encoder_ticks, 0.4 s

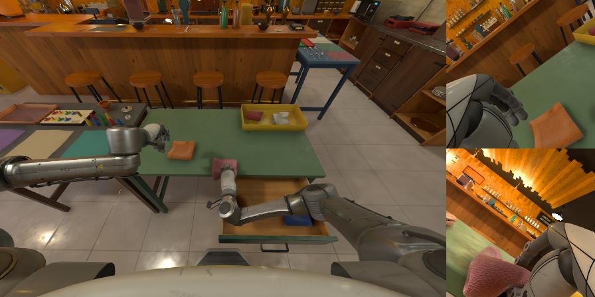R joints 37 23 -100 88 -46 -91 119, 543 -9 831, 72 -1 -70, 70 -1 72, 14, tips 16 34 134, 25 63 135, 7 65 135, -11 62 132. L joints 44 73 -69 137 15 -71 89, 560 254 1033, 18 -1 -98, -98 1 -18, 42, tips 14 -22 134, 25 -79 135, 7 -80 135, -11 -80 131. Torso joints 821. Base. Head 0 50. Camera 132 2 1515, 64 0 -77, 0 -100 0
2473,2305,913,3053,1521,1017,3403,14,16,34,134,25,63,135,7,65,135,-11,62,132,2547,2879,1264,3612,2221,1245,3055,42,14,-22,134,25,-79,135,7,-80,135,-11,-80,131,821,0,0,2048,2047,2616

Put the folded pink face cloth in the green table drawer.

2473,2308,914,3060,1520,1014,3399,0,18,51,129,23,54,132,6,60,133,-12,59,131,2547,2879,1264,3612,2221,1245,3055,42,14,-22,134,25,-80,135,7,-79,135,-11,-80,131,821,0,0,2048,2047,2616
